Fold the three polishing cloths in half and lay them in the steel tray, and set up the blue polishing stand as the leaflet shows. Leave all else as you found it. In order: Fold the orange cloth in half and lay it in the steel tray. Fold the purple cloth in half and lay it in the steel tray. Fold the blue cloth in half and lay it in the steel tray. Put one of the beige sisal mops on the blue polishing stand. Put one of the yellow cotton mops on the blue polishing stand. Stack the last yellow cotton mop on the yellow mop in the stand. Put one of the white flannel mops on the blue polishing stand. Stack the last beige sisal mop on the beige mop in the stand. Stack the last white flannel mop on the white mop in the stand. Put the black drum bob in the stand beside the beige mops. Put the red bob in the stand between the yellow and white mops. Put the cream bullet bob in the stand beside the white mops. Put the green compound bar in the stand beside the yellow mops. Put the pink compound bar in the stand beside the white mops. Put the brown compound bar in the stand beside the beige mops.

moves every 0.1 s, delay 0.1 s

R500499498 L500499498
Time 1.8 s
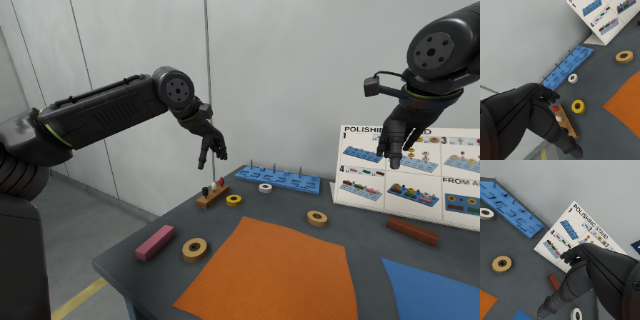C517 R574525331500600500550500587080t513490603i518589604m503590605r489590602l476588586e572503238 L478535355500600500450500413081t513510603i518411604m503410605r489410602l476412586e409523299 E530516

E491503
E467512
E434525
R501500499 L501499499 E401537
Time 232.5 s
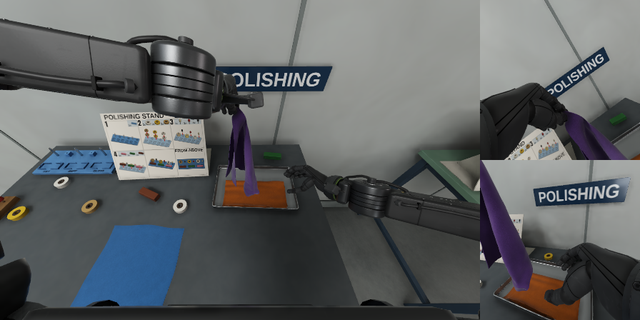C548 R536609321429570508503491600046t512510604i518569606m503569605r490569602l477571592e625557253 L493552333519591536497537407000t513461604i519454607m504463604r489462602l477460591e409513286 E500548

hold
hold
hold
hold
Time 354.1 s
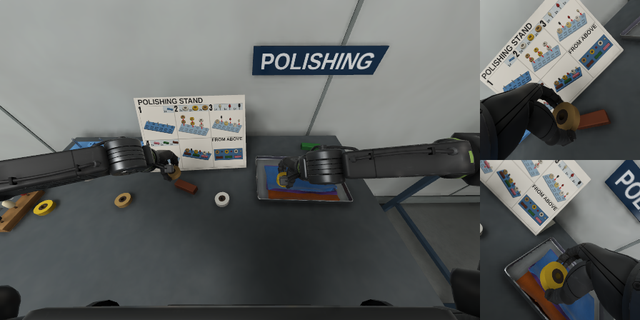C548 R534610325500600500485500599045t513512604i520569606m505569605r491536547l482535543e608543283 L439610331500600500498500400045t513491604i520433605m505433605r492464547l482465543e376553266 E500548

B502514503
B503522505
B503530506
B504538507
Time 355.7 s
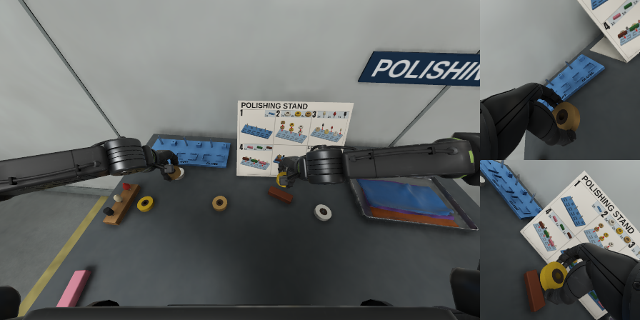C548 R534610325500600500485500599045t513512604i520569606m505569605r491536547l482535543e612543282 L439610331500600500498500400045t513491604i520433605m505433605r492464547l482465543e380553266 E500548

B506561511
B506557511
Lt501488499 B506552510
Li499504499m499507498 B506547509
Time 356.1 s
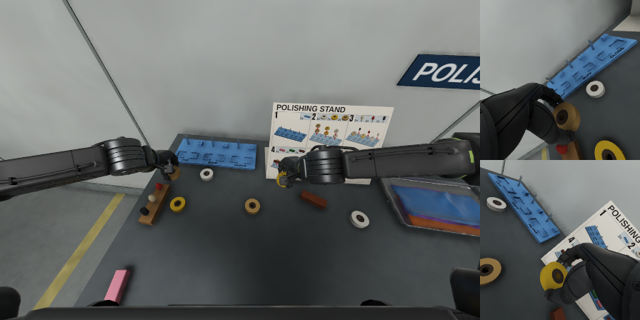C548 R534610325500600500485500599045t513512604i520569606m505569605r491536547l482535543e612543282 L439610331500600500498500400045t512491605i521433606m506433605r492464547l482465543e379553266 E500548

B505540507
Lt502488498 B504533506
Lt502487498i499505500 B503526505
Lt501486498 B502519503
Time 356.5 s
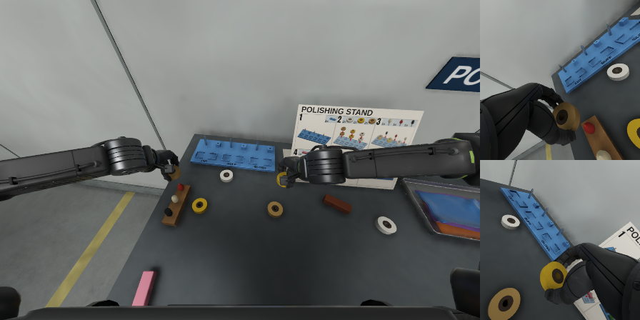C548 R535610325500600500485500599045t513512604i520569606m505569605r491536547l482535543e611543282 L440610331500600500498500400045t513491605i520433605m505434605r492464547l482465543e379553266 E500548

B501511502
Lt500488499
Lt500489499m500506499
Lt500490499i500505499
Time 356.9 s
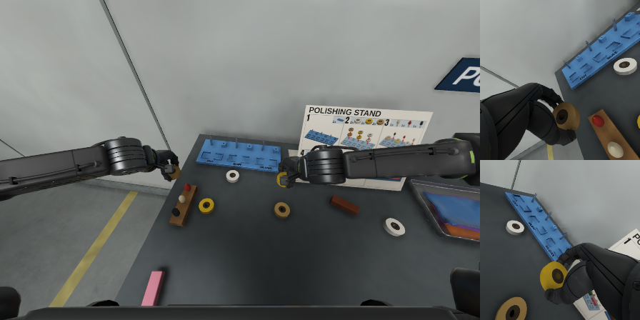C548 R535610325500600500485500599045t513512604i520569606m505569605r491536547l482535543e609543283 L440610331500600500498500400045t513490604i520433605m505433605r492464547l482465543e377553266 E500548

Li500504499m500505499
hold
Li500504500
Lm500506499
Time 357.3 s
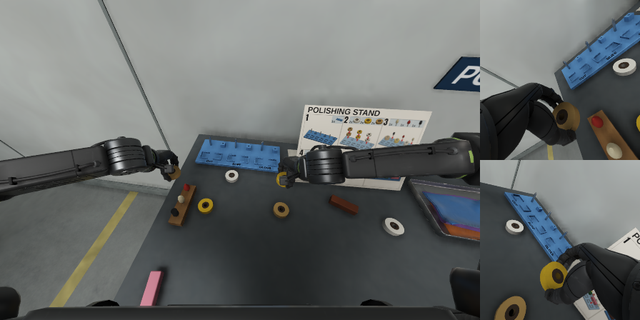C548 R534610325500600500485500599045t513512604i520569606m505569605r491536547l482535543e608543283 L439610331500600500498500400045t513491604i520433605m505433605r492464547l482465543e376553266 E500548

Lt500489499i500505500
hold
hold
hold
L503500508
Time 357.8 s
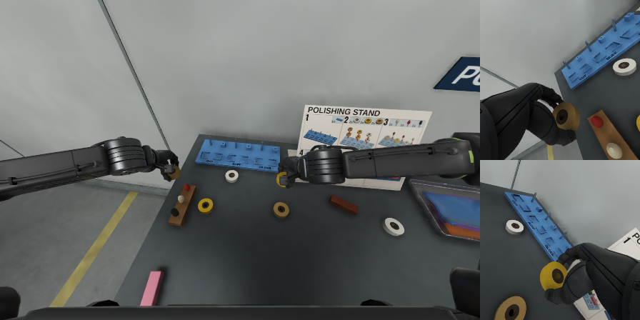C548 R534610325500600500485500599045t513512604i520569606m505569605r491536547l482535543e608543283 L439610331500600500498500400045t513491604i520433605m505433605r492464547l482465543e376553266 E500548

L507500518501501500500
L512500531t500490499i499504500
L515501540501502499500
L517501545501502499500
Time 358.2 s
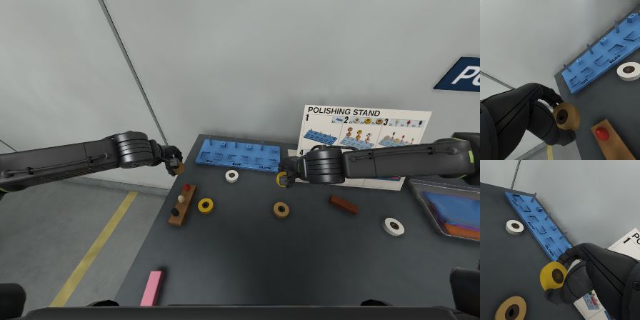C548 R534610325500600500485500599045t513512604i520569606m505569605r491536547l482535543e608543283 L442610338500600501497501400045t513491604i520433605m505433605r492464547l482465543e378553270 E500548

L518501547502502499500e524498533
L517500547502502499500e527498533
L517500547502502499500e530499533
L517500548502502499500
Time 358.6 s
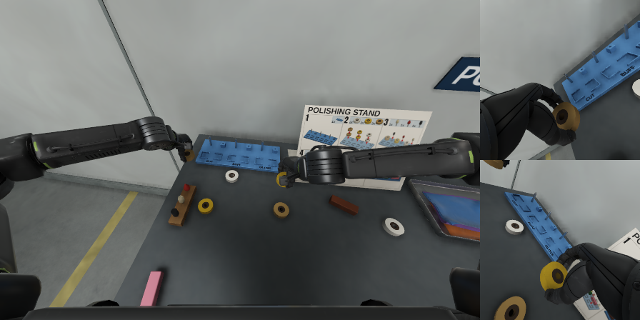C548 R534610325500600500485500599045t513512604i520569606m505569605r491536547l482535543e608543283 L447611355501600501494501400045t513491604i520433606m505433605r492464547l482465543e386552282 E500548

L518501548503502500500
L517501548503502500500
L517501547502502499500
L517501547502502499500
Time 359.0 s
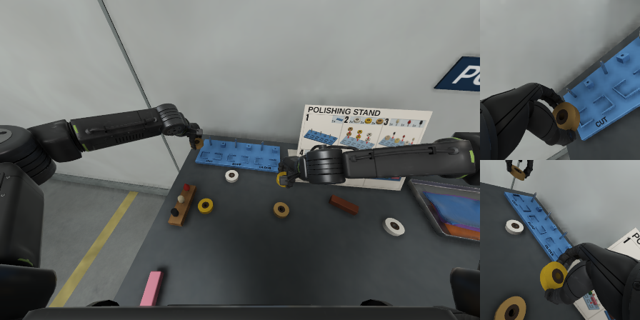C548 R534610325500600500485500599045t513512604i520569606m505569605r491536547l482535543e608543283 L453611372502600502492502400045t513491604i520433606m505433605r492464547l482465543e397553292 E500548

L517504546503502499500e542507526
L515509541
L512512535
L509514526
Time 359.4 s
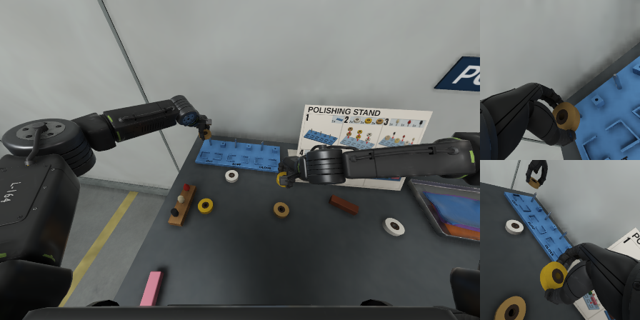C548 R534610325500600500485500599045t513512604i520569606m505569605r491536547l482535543e608543283 L458613387503600504490504401045t513491604i520433606m505433605r492464547l482465543e410555301 E500548

L506513519501500500500
L503509510
hold
hold
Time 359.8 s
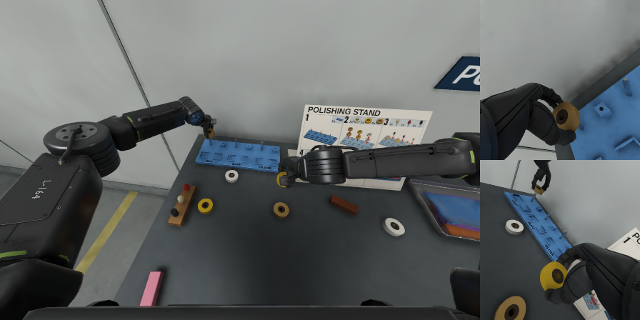C548 R534610325500600500485500599045t513512604i520569606m505569605r491536547l482535543e608543283 L461618394503600504489504401045t513491604i520433606m505433605r492464547l482465543e419559304 E500548

hold
Lt499489499i500505499m501506499
hold
hold
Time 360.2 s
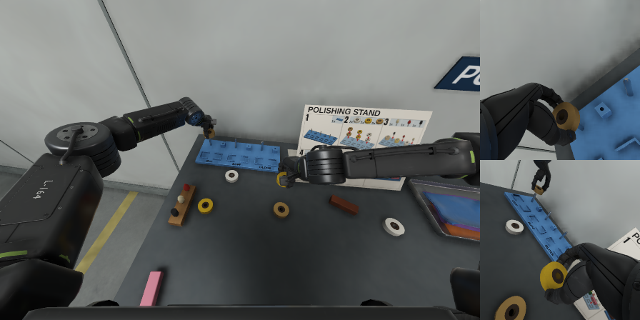C548 R534610325500600500485500599045t513512604i520569606m505569605r491536547l482535543e608543283 L461618394503600504490505401045t512491604i520433605m505433605r492464547l482465543e420560305 E500548

L499499499
hold
Lt501490500i499504500
hold
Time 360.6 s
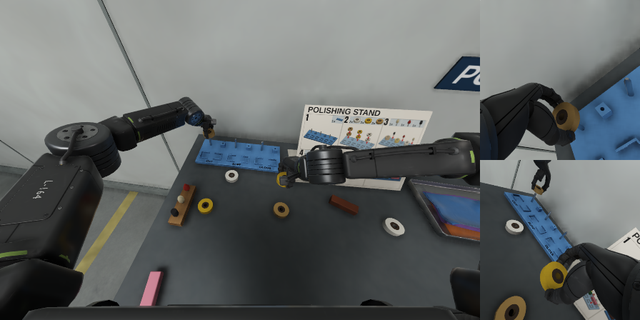C548 R534610325500600500485500599045t513512604i520569606m505569605r491536547l482535543e608543283 L460618394503600504490505401045t512491604i520433605m506433605r492464547l482465543e420560304 E500548

hold
L500502498t501488499i499505500
L500506498499500500500t501486498m499507498
L500510498t502486498i499506499
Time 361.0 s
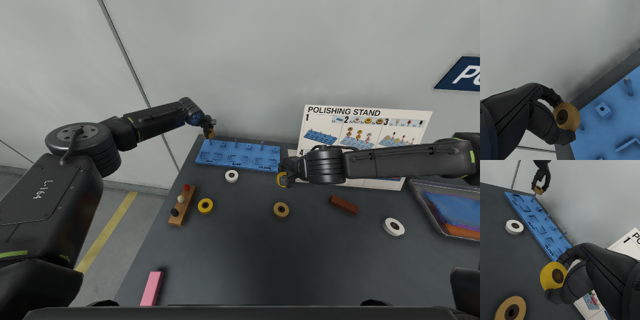C548 R534610325500600500485500599045t513512604i520569606m505569605r491536547l482535543e608543283 L460618394503600504490505401045t512491605i520433606m506433605r492464547l482465543e420560305 E500548

Rt502512499i499494499 L500513498498500501500
L500514498t501488499
L500515498
L500515498t500489499i500505500m500506499
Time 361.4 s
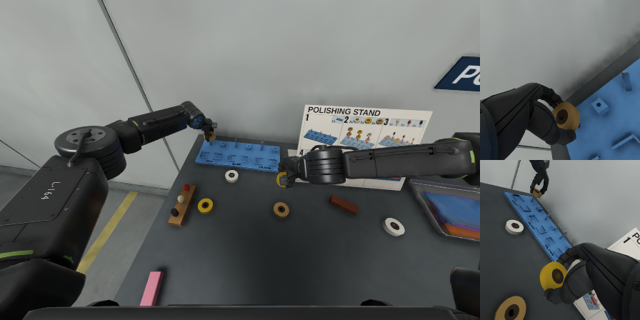C548 R534610325500600500485500599045t514511605i520569605m505569605r491536547l482535543e608543283 L460623394502600502489502401044t513490605i519433605m505434605r492464547l482465543e421562305 E500548

L500515499
L500515499
L500515498
L499513498
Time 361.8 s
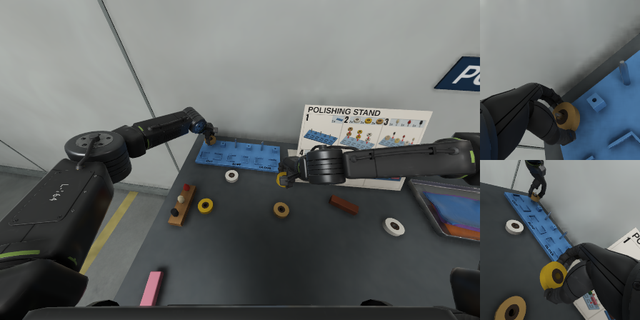C548 R534610325500600500485500599045t514511605i520569605m505569605r491536547l482535543e608543283 L461629394502600502490502401045t513490605i520433605m505433605r492464547l482465543e423565305 E500548

L499511498
Rt499512498 L500509498t500490499
L500507499m500506499
L500504499i499504499
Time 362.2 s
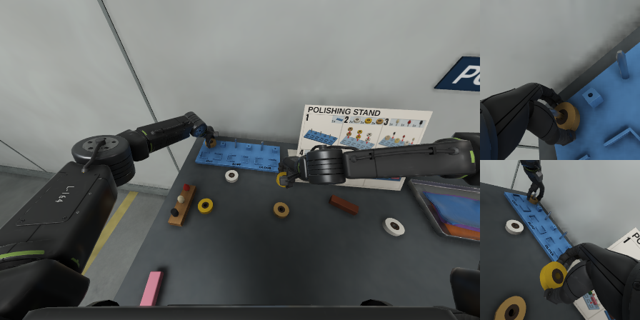C548 R534610325500600500485500599045t514511605i520569605m505569605r491536547l482535543e608543283 L460633394502600502490502401045t513490605i520433605m505433605r492464547l482465543e424568305 E500548

hold
hold
hold
Lt500491499i500504500m500505499
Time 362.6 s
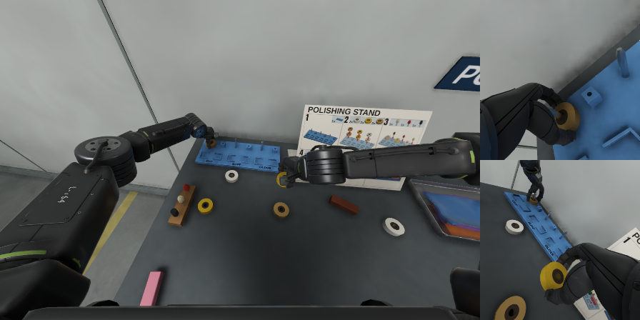C548 R534610325500600500485500599045t513511604i520569605m505569605r491536547l482535543e608543283 L460634394502600502490502401045t513491605i519433605m505433605r492464547l482465543e425569305 E500548

Lt500497500i500501500m500502500
Lt500501500i500499500m500499500
Lt500501500i500499500m500499500
Lt500502500i500498500m500498500
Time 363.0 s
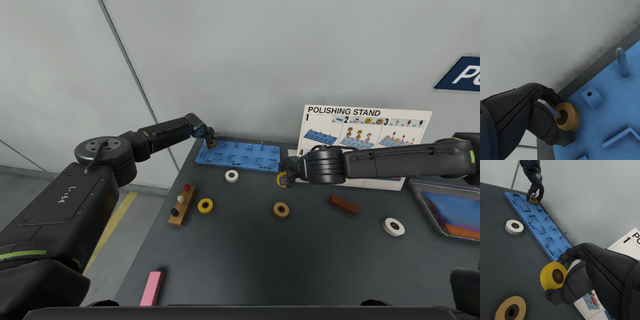C548 R534610325500600500485500599045t513511604i520569605m505569605r491536547l482535543e608543283 L460634394502600502490502401048t513492605i520432605m505432605r492464547l482465543e425569305 E500548

Lt500502500i500497500m500498500
Lt500505500i500494500m500493500r500501501l500500501
Lt500508500i500490500m500490500l500500502
Lr500502505l501502504
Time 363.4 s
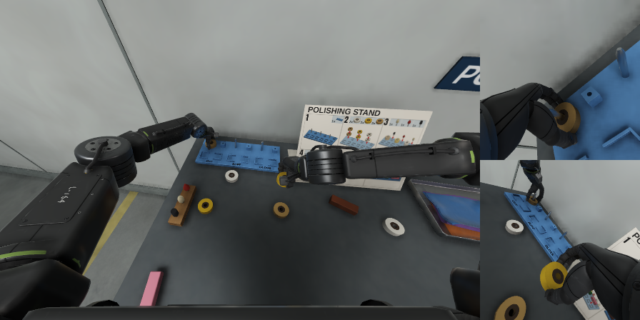C548 R534610325500600500485500599045t513511604i520569605m505569605r491536547l482535543e608543283 L460634394502600502490502401056t513496605i520427605m505427605r492465547l481465543e425569305 E500548

Lt500504500m500495500r500501504l500501503
Lt500501500l501502503
Lr500500502l501501502
L500497498l501501502
L500489498r500500502
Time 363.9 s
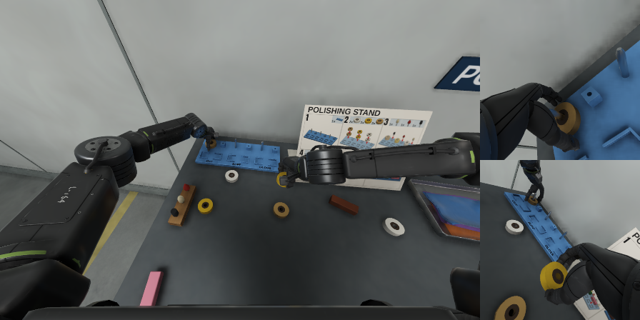C548 R534610325500600500485500599045t513511604i520569605m505569605r491536547l482535543e608543283 L460634394502600502490502401068t513501605i520420605m505421605r492466552l482467548e425569305 E500548

L499478498l500500501e495486500
R498499500 L499464496r500500502l500500501e490478500
R497499503 L498455492e484473498
R492499509 L497456481e474473493
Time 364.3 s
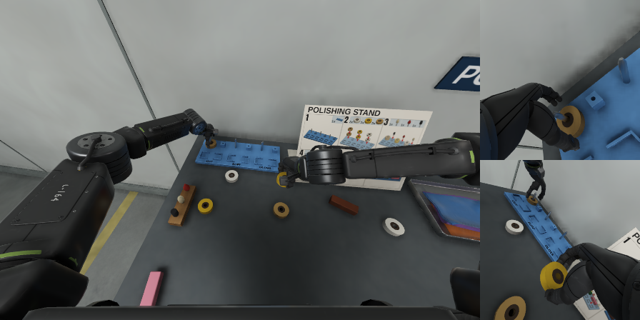C548 R534610325500600500485500599045t513511604i520569605m505569605r491536547l482535543e608543283 L460628394502600502490503401068t513501605i520420605m505420605r492466554l482468549e423565305 E500548

R488499516 L494464468499500500500e466475489
R485498520 L492477456
R483498522 L491487449498500501500
R482498525 L491493445
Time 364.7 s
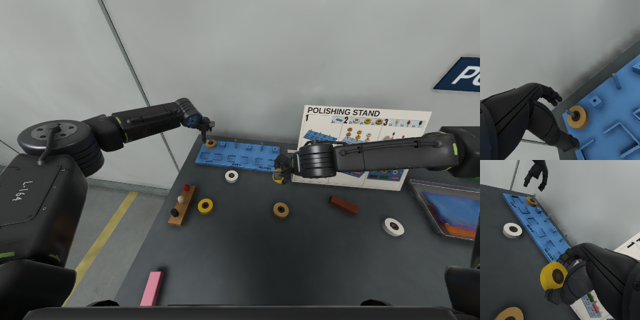C548 R531610330500600500485500599045t513511604i520569605m505569605r491536547l482535543e604542287 L459615385502600503490503401068t513501605i520420605m505420605r492466555l482468550e411556301 E500548

R480498529 L492495444
R478498532 L493497444498500501500e469495478
R477498533t502512499 L495498444e473496479
R477500534 L498500444498502501500e475496479
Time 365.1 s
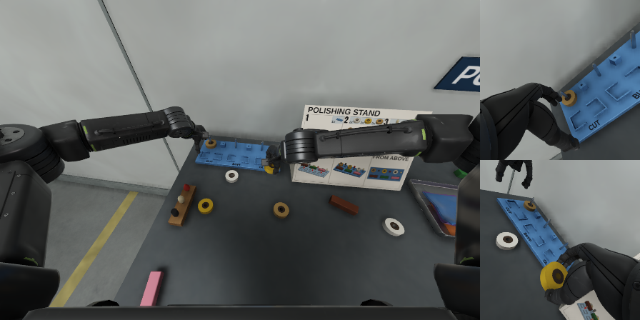C548 R524609340500600500485500599045t513511604i520569605m505569605r491536547l482535543e597542294 L457613367501600502490502401068t513501605i520420605m505420605r492466555l482468550e398553293 E500548

R477500535502500501500 L502502445e480499482
R474500538 L506503448499503500500e484501485
R473501541502500502500 L508505452499503500500
R471501543 L509506454499503500500
